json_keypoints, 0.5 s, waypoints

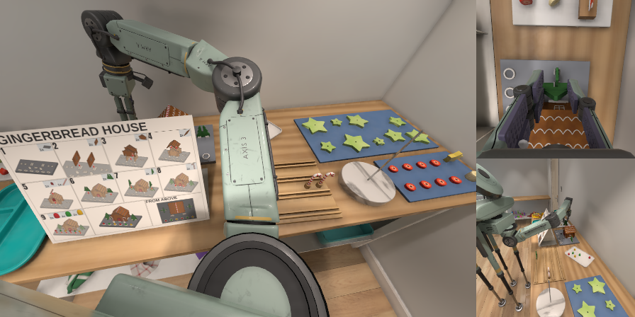R 621 487 1002, -10 22 -97, 92 38 0, 32. Base. Head 13 50. Camera 231 17 1343, 63 14 -77, 22 -98 0
{"arm": {"points": [633.1, 460.0, 1118.1, 597.6, 476.7, 1001.8, 645.2, 496.5, 1001.5]}, "base": [0.0, 0.0, 0.000], "head": [0.220, 0.872]}

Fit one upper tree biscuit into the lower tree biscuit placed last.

{"arm": {"points": [635.2, 458.4, 1093.8, 602.2, 475.9, 977.1, 647.9, 494.0, 977.3]}, "base": [-0.1, -0.3, 0.000]}
